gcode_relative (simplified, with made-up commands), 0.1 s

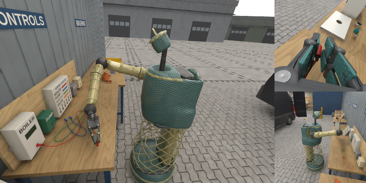R 516 393 90, -35 84 -42, 92 39 1, 14. Base. Camera 321 960 753, -7 -88 -47, -100 5 6

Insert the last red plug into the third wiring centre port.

G91 G1 X9.7 Y-15.5 Z4.4 A-2.0 B-0.6 C-3.4 S0.0
